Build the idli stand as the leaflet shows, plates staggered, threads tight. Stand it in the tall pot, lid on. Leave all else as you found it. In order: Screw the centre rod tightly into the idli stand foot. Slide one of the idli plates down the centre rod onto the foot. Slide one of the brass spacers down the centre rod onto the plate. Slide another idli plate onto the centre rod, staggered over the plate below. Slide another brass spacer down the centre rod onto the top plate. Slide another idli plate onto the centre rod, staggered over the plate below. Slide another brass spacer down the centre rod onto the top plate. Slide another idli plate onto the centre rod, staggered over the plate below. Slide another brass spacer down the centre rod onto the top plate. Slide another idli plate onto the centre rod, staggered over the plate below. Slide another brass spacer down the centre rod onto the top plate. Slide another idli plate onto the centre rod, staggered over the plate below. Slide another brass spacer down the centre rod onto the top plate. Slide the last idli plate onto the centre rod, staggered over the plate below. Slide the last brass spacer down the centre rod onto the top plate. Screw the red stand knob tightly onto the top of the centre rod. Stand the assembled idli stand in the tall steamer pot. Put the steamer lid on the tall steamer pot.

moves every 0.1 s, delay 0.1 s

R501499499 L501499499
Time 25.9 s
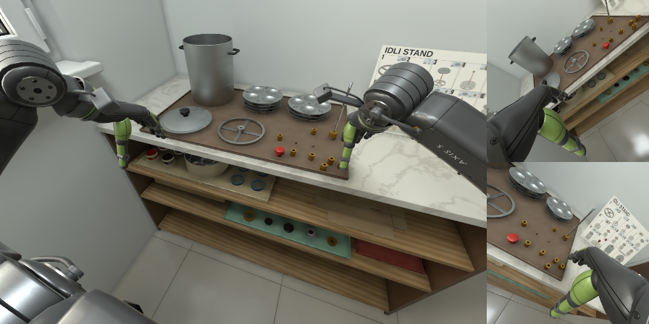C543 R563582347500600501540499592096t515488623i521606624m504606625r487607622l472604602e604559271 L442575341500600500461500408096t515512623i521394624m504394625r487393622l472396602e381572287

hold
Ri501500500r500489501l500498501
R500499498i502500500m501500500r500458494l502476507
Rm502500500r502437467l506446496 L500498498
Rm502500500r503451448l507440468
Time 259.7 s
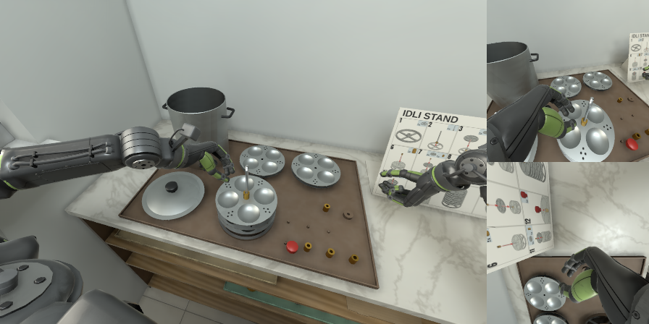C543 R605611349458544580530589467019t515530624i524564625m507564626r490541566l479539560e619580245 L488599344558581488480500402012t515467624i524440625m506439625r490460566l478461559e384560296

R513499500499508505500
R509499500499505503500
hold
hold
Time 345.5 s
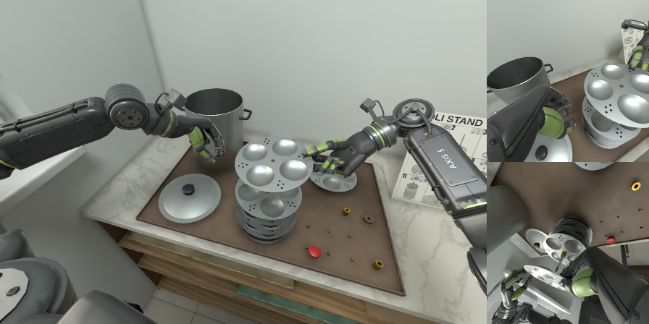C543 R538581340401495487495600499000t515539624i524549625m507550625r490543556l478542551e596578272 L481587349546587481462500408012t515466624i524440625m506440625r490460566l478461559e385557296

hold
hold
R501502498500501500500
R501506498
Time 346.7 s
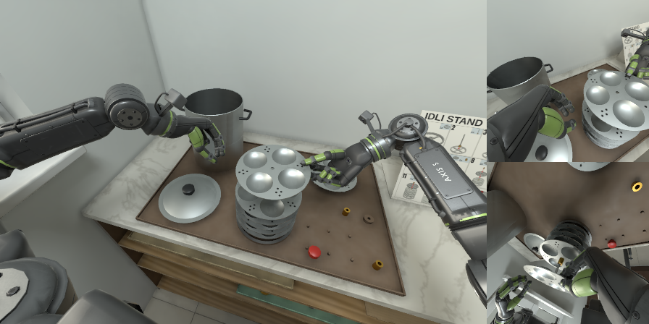C543 R539588340401494490494600499000t515539624i524550625m507550625r490543556l478542551e597582270 L481587349546587481462500408012t515466624i524440625m506440625r490460566l478461559e385557296

R499500499
hold
R499500496
R500500496
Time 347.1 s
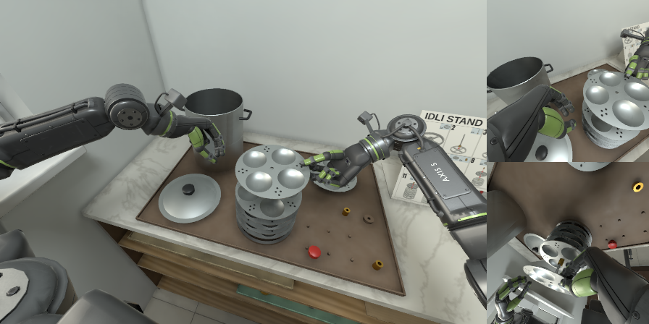C543 R538589340401494490494600499000t515539624i524550626m507550625r490543556l478542551e597582270 L481587349546587481462500408012t515466624i524440625m506440625r490460566l478461559e385557296

R502500497
R503499498
R503500500
hold
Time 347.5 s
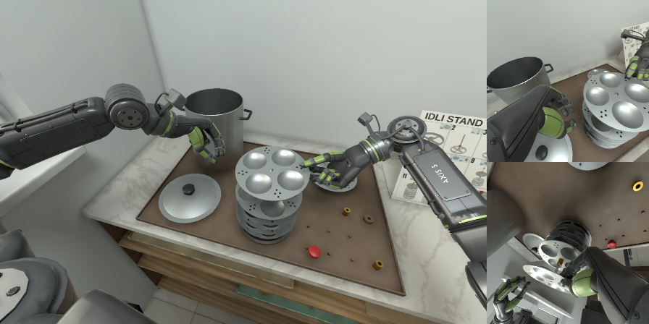C543 R539589340401494490495600499000t515539624i524550626m507551625r490543556l478542551e597583269 L481587349546587481462500408012t515466624i524440625m506440625r490460566l478461559e385557296

R502502499
R502504498
R502503498
hold
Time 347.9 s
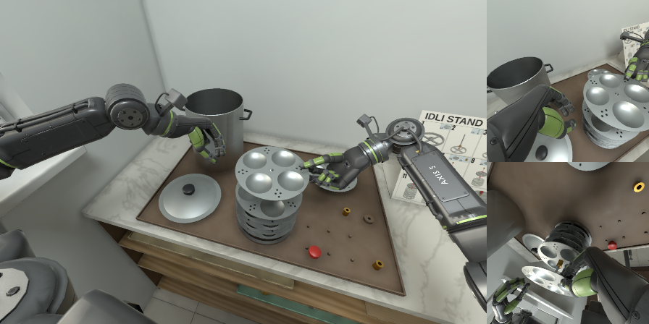C543 R538591340401494490494600499000t515539624i524550626m507551625r490543556l478542551e597583270 L481587349546587481462500408012t515466624i524440625m506440625r490460566l478461559e385557296

hold
R501496499
R501492499
R502489498
R502489498
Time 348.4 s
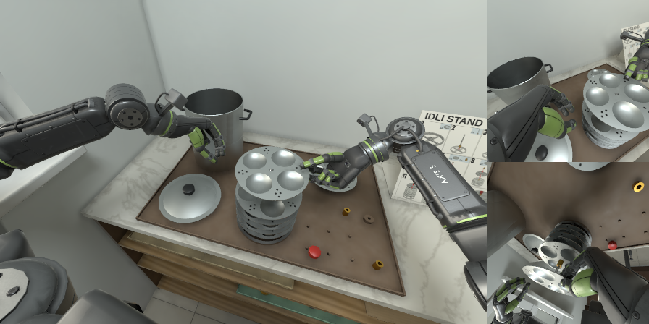C543 R538590340401494490494600499000t515539624i524550626m507551625r490543556l478542551e597583270 L481587349546587481462500408012t515466624i524440625m506440625r490460566l478461559e385557296

R502490499
R502492499
R503494499i494481491m498485491
hold
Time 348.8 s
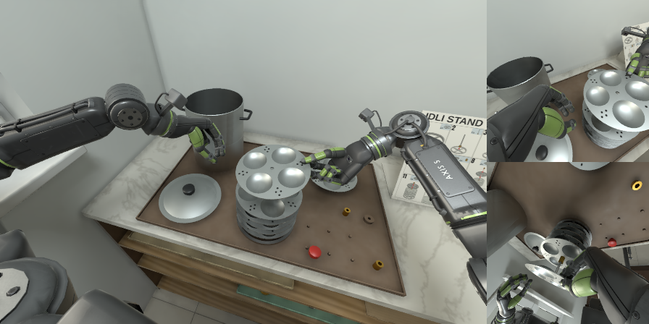C543 R539586340401495490495600499000t515539624i524550626m507550625r490543556l478542551e597581270 L481587349546587481462500408012t515466624i524440625m506440625r490460566l478461559e385557296

hold
R499499498
hold
R500502498
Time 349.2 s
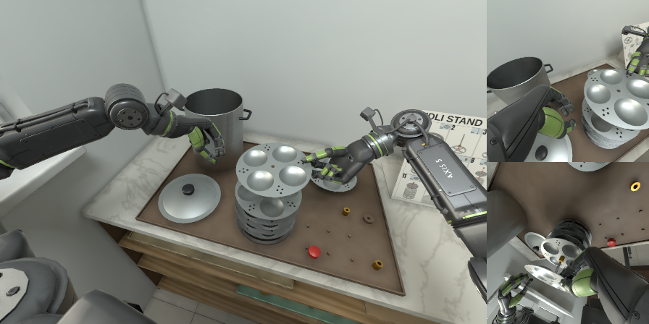C543 R539586340401494490495600499000t515539624i524550626m506550625r490543556l478542551e597581270 L481587349546587481462500408012t515466624i524440625m506440625r490460566l478461559e384557296

R501504499
R501505499
R501504498
R501502499
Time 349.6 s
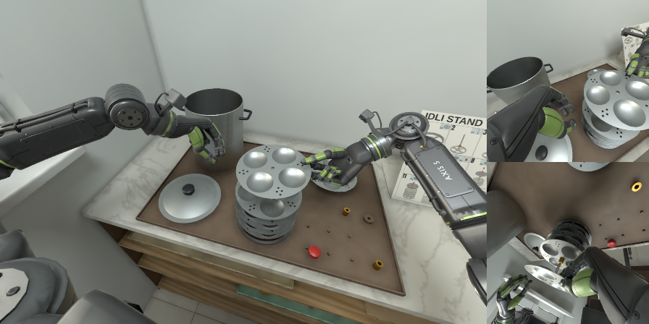C543 R539588340401494490494600499000t515539624i524550626m506550625r490543556l478542551e597582270 L481587349546587481462500408012t515466624i524440625m506440625r490460566l478461559e385557296

R501501500
R499500499
R498499497
R499500496
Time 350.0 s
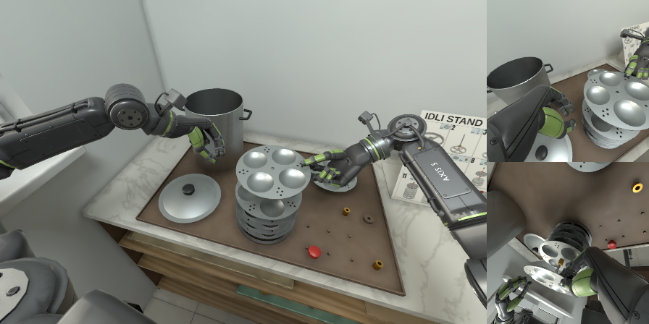C543 R539589341401494490494600499000t515539624i524550626m506550625r490543556l478542551e597582270 L481587349546587481462500408012t515466624i524440625m506440625r490460566l478461559e385557296

R501500496
R503500497
R504499498
R503500500
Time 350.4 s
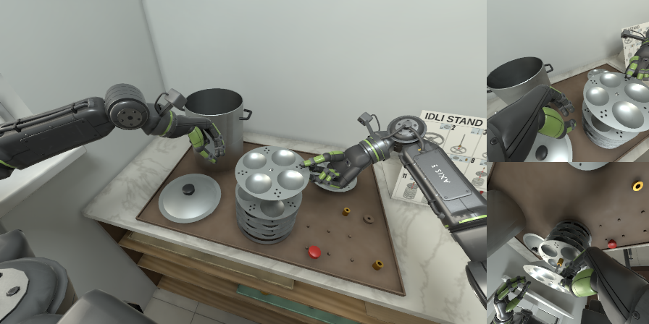C543 R538589340401494490495600499000t515539624i524550626m506550625r490543556l478542551e597583269 L481587349546587481462500408012t515466624i524440625m506440625r490460566l478461559e385557296

R503500501
R503502500
R502504498
hold
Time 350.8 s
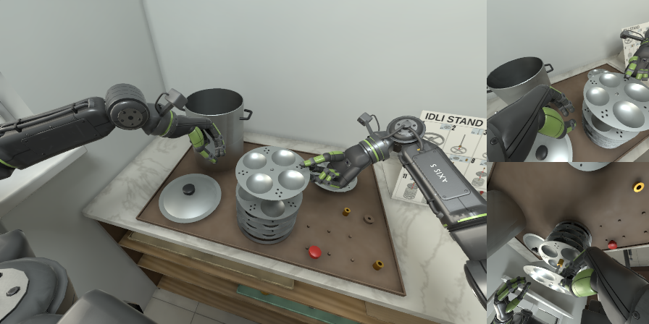C543 R539590340401494490494600499000t515539624i524550626m506550625r490543556l478542551e597583270 L482587349546587481462500408012t515466624i524440625m506440625r490460566l478461559e385557296

R502501498
hold
hold
R502495499
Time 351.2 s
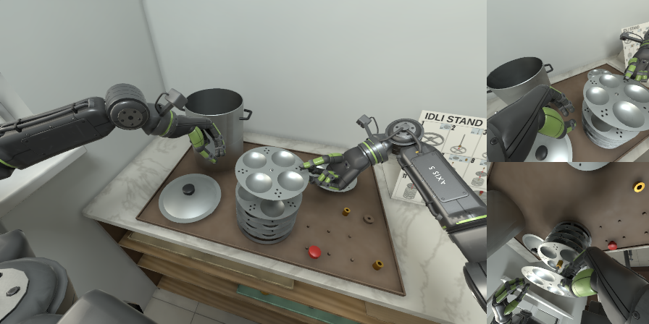C543 R538591340401494490494600499000t515539624i524550626m506550625r490543556l478542551e597584270 L481587349546587481462500408012t515466624i524440625m506440625r490460566l478461559e385557296

R502492499
R502490498
R502489498
R502490499
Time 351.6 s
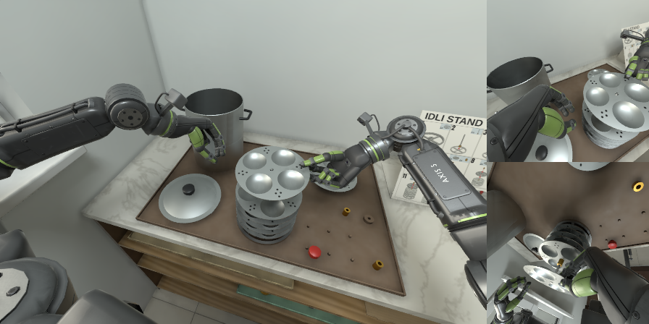C543 R538589340401494490495600499000t515539624i524550626m506551625r490543556l478542551e597582270 L481587349546587481462500408012t515466624i524440625m506440625r490460566l478461559e385557296

R503491499
hold
hold
hold
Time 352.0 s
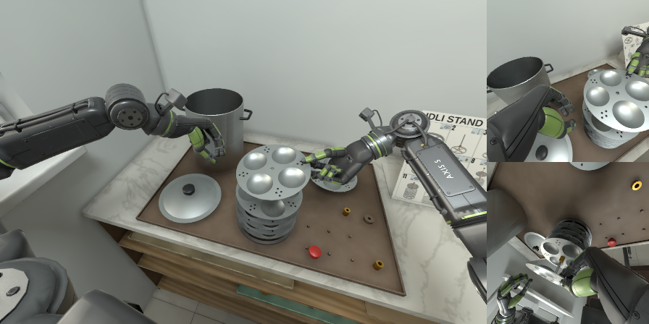C543 R538586340401495490495600499000t515539624i524550626m506551625r490543556l478542551e597581270 L481587349546587481462500408012t515466624i524440625m506440625r490460566l478461559e385557296

R503498499500500503500
R504498499500501504500
R505499499499501505500
R505500498499500506500
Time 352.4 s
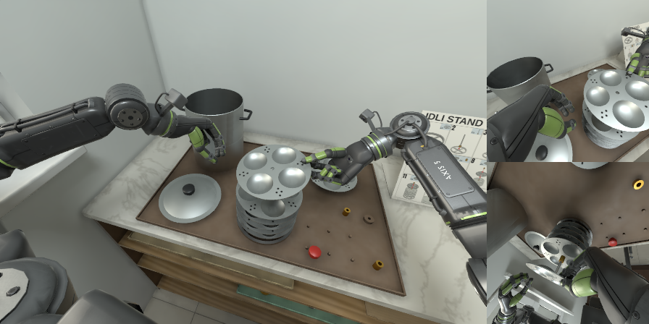C543 R539586340401492490493600499000t515539624i524550626m506551625r490543556l478542551e597582270 L482587349546587481462500408012t515466624i524440625m506440625r490460566l478461559e385557296

R502503498
R500503499
R500502500
R500501500
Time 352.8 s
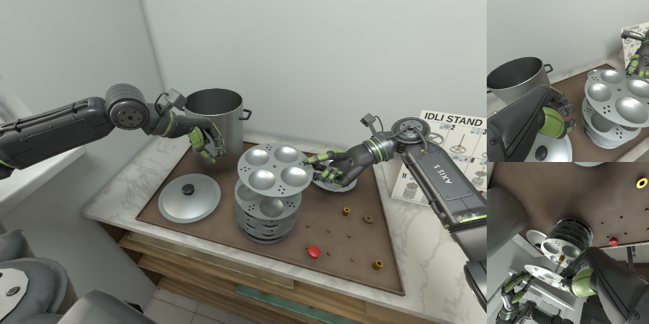C543 R540587340401487491488599498000t515539624i524550626m506550625r490543556l478542551e596583270 L481587349546587481462500408012t515466624i524440625m506440625r490460566l478461559e384557296

R499499499
R498499497
R499500496
R501500495
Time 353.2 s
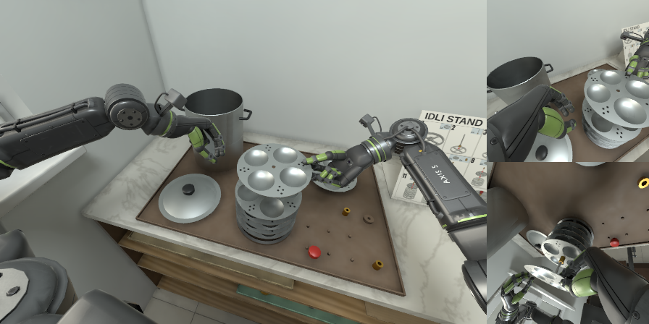C543 R539588340401487490488599498000t515539624i524550626m506550625r490543556l478542551e596584270 L481587349546587481462500408012t515466624i524440625m506440625r490460566l478461559e385557296

R503499496
R504499499
R503500501
R500500501
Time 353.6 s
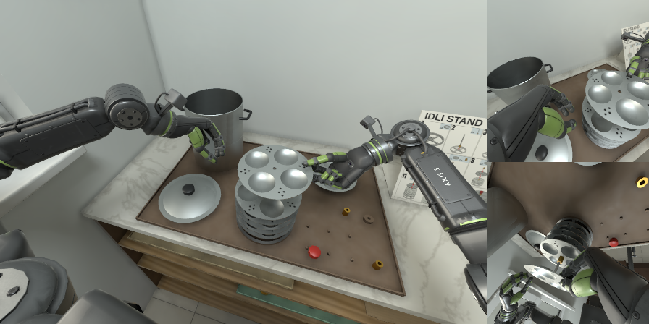C543 R540588340401487491488599498000t515539624i524550626m506550625r490543556l478542551e597584269 L481587349546587481462500408012t515466624i524440625m506440625r490460566l478461559e385557296

R499502499
R499504498
R500503497
hold
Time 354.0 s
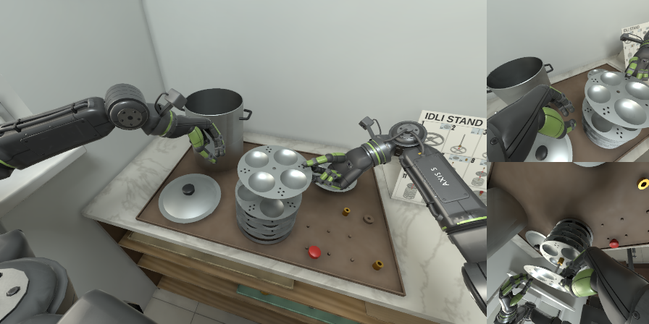C543 R540590340401487490488599498000t515539624i524550626m506550625r490543556l478542551e596584269 L481587349546587481462500408012t515466624i524440625m506440625r490460566l478461559e385557296

hold
hold
R500495499
R500492499
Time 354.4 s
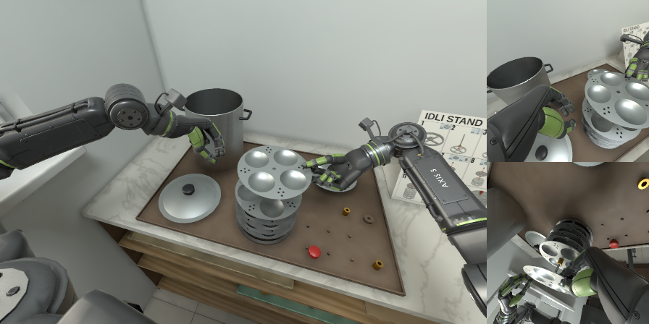C543 R540590340401487491488599498000t515539624i524550626m506551625r490543556l478542551e596585269 L481587349546587481462500408012t515466624i524440625m506440625r490460566l478461559e385557296

R500490498
R501489498
R501490498
R501492498
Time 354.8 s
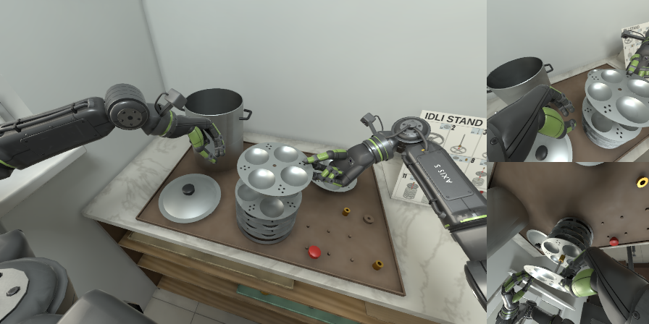C543 R540586340401488491488599498000t515539624i524550626m506551625r490543556l478542551e597583270 L481587349546587481462500408012t515466624i524440625m506440625r490460566l478461559e385557296

hold
hold
hold
R499500498500500499500t506539476m499486492
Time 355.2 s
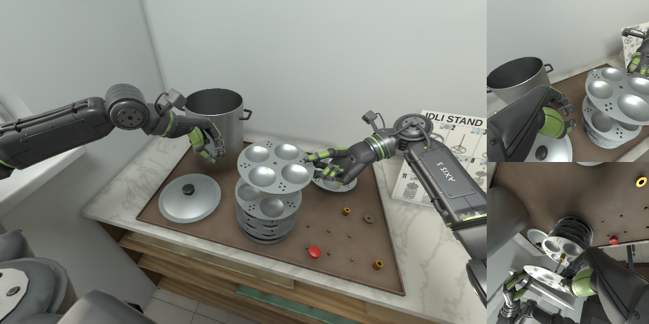C543 R540585340401488491488599498000t515539624i524550626m506551625r490543556l478542551e597582270 L481587349546587481462500408012t515466624i524440625m506440625r490460566l478461559e385557296

R497502498500500498500
R497503499500500497500
R498504499500500497500
R499504498
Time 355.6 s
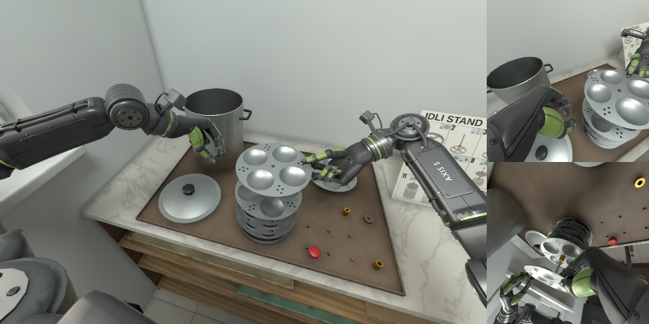C543 R539587340401491491492600497000t515539624i524550626m505551625r490543556l478542551e597582270 L481587349546587481462500408012t515466624i524440625m506440625r490460566l478461559e385557296

R500503498
R501502499
R501501500
R499500499500500500500
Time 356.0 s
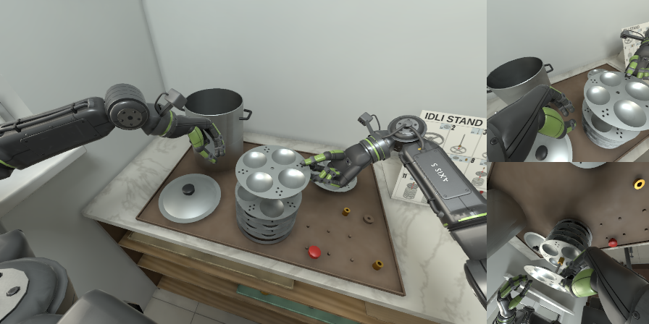C543 R538589340401492491492600497000t515539624i524550626m505551625r490543556l478542551e597583270 L481587349546587481462500408012t515466624i524440625m506440625r490460566l478461559e384557296

R498499498
R499500496
R501500495
R503500496
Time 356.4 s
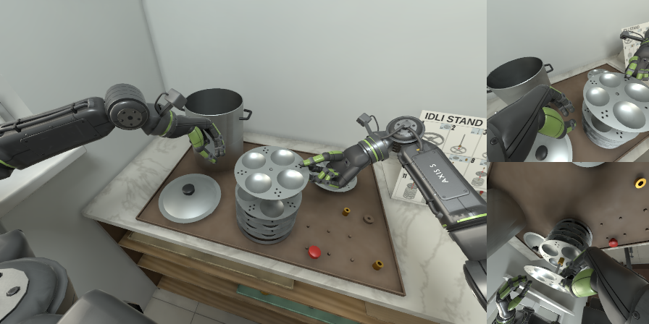C543 R538589340401492491493600497000t515539624i524550626m505551625r490543556l478542551e596583270 L481587349546587481462500408012t515466624i524440625m506440625r490460566l478461559e385557296

R504499498
R503499500
R502500502
R502503500
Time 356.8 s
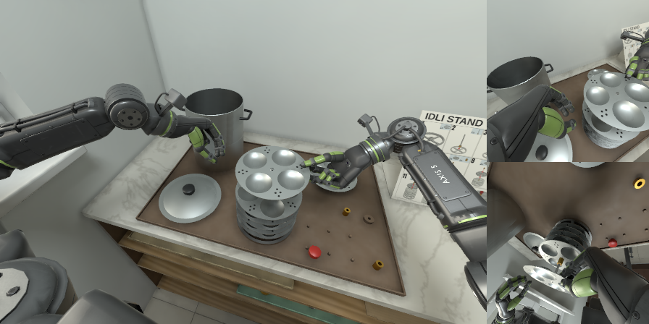C543 R539589340401492491493600497000t515539624i524550626m505551625r490543556l478542551e597583270 L481587349546587481462500408012t515466624i524440625m506440625r490460566l478461559e385557296

R501504497
R501503497
hold
hold
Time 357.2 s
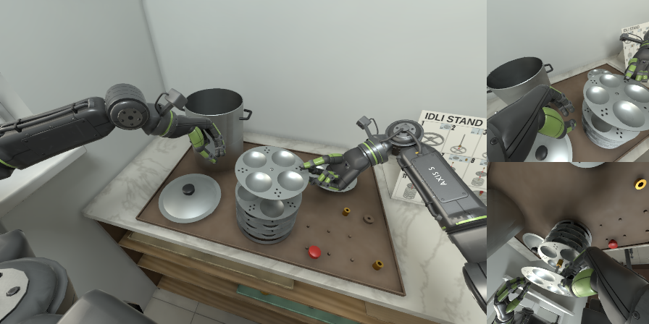C543 R538591340401492491492600497000t515540624i524550626m505551625r490543556l478542551e597584269 L481587349546587481462500408012t515466624i524440625m506440625r490460566l478461559e385557296

R501495499
R501492499
R501490498
R501489498t506539477i493480490
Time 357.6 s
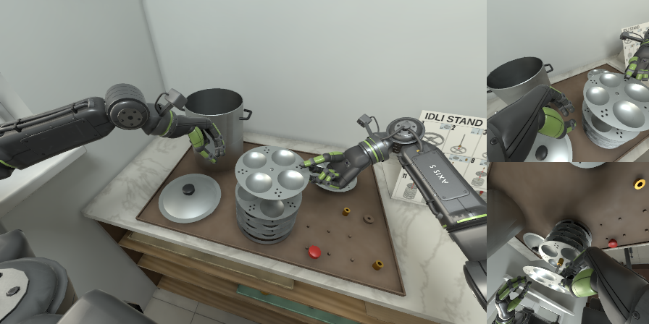C543 R538589340401493491493600497000t515540624i524550626m505551625r490543556l478542551e597583270 L481587349546587481462500408012t515466624i524440625m506440625r490460566l478461559e385557296

R501490498
R501492498
R501495498
hold
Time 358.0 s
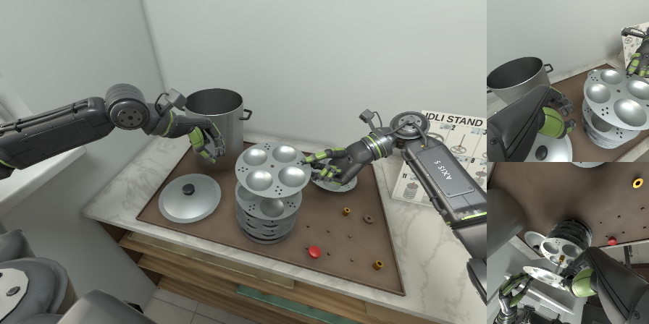C543 R538586340401493491493600497000t514539624i524549625m505551625r490543556l478542551e597582270 L481587349546587481462500408012t515466624i524440625m506440625r490460566l478461559e385557296

R500498499
hold
hold
R501502498
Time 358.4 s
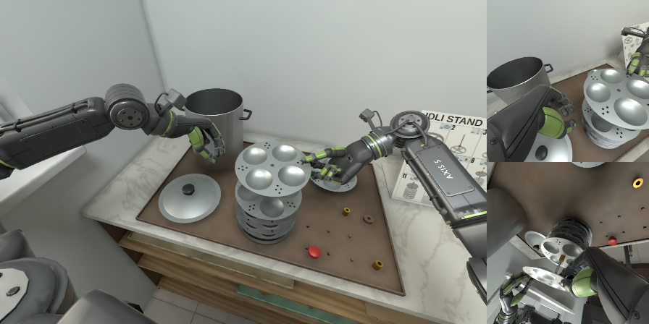C543 R538586340401492491493600497000t514539624i524549625m505551625r490543556l478542551e597581270 L481587349546587481462500408012t515466624i524440625m506440625r490460566l478461559e385557296

R501505498
R501506499
R500505499
R500503500
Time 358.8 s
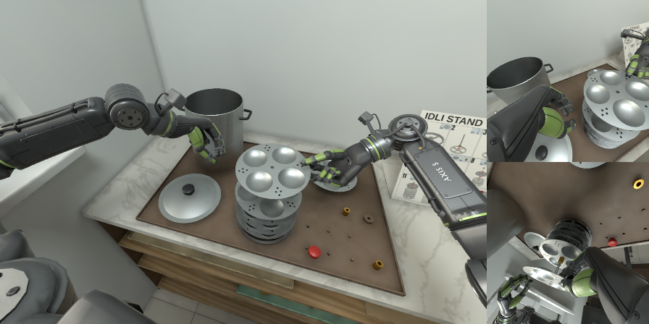C543 R538588340401492491493600497000t514539624i524549625m505551625r490543556l478542551e597582270 L481587349546587481462500408012t515466624i524440625m506440625r490460566l478461559e384557296

R501501500
R499500499
R497500497
R499500495
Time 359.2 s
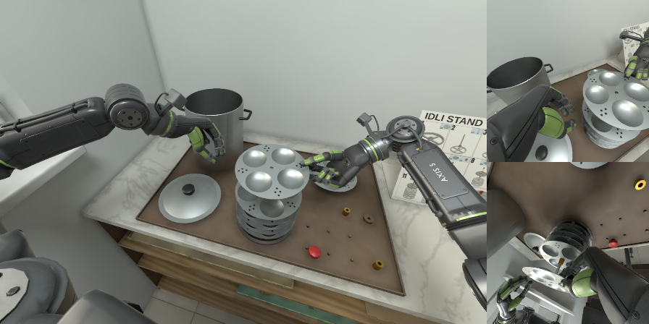C543 R538589341401492491493600497000t514539624i524549625m505551625r490543556l478542551e596583270 L481587349546587481462500408012t515466624i524440625m506440625r490460566l478461559e385557296

R502500495
R503500496
R504499498
R503499501
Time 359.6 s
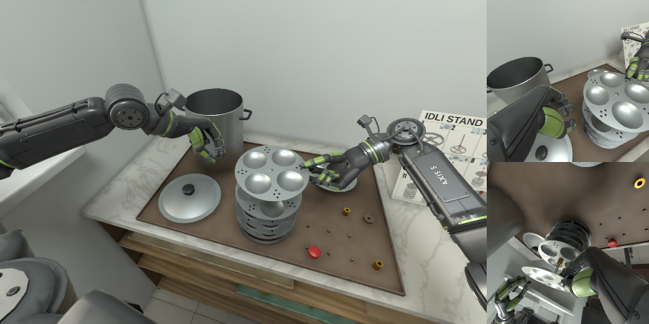C543 R538590340401492491493600497000t514539624i524549625m505551625r490543556l478542551e597583269 L481587349546587481462500408012t515466624i524440625m506440625r490460566l478461559e385557296

R502500502
R502503500
R501504498
R501503497
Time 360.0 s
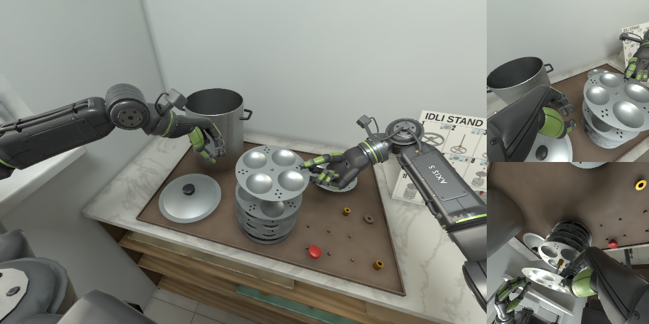C543 R539591340401492491493600497000t514539624i524549625m505551625r490543556l478542551e597583270 L481587349546587481462500408012t515466624i524440625m506440625r490460566l478461559e385557296

R501500498
hold
Ri493480490m500484491
hold
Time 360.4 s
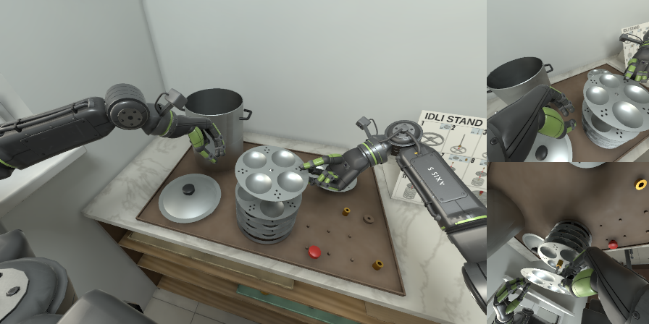C543 R538591340401492491493600497000t514539624i524549625m505551625r490543556l478542551e596584270 L481587349546587481462500408012t515466624i524440625m506440625r490460566l478461559e385557296

R501496498
R501492498m499485492
R501489498
R501489499
